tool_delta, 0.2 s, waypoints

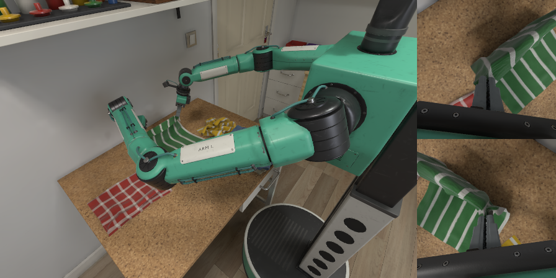R -192 613 912, -31 95 -8, -5 7 100, 2. L -347 611 739, 6 95 31, 99 -8 6, 3. Base. Camera 1555, -3 66 75, 100 4 0

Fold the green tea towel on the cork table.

R463474512508490504498 L464526512492490496503 B500500500
